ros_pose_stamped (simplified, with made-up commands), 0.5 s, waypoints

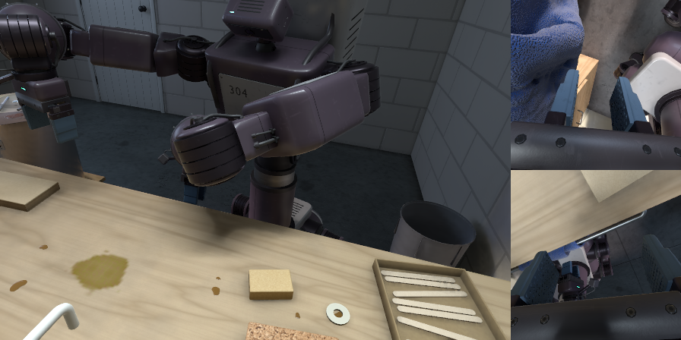R 570 -243 1104, 0 0 -100, 0 -100 0, 94. L 323 -95 853, 34 9 -94, -90 -26 -35, 38. Camera 846 412 1376, -74 -44 -51, -54 84 6
right_pose: {position: {x: 0.5700, y: -0.2431, z: 1.1036}, orientation: {x: -1.000, y: 0.001, z: 0.000, w: 0.001}}
right_gripper: {position: 0.0940}
left_pose: {position: {x: 0.3234, y: -0.0952, z: 0.8529}, orientation: {x: -0.786, y: 0.593, z: -0.109, w: 0.139}}
left_gripper: {position: 0.0378}

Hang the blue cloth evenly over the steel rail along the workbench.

right_pose: {position: {x: 0.5699, y: -0.2429, z: 1.1039}, orientation: {x: -1.000, y: 0.000, z: 0.000, w: 0.000}}
left_pose: {position: {x: 0.3072, y: -0.0999, z: 0.9341}, orientation: {x: -0.797, y: 0.602, z: -0.035, w: 0.040}}
left_gripper: {position: 0.0601}
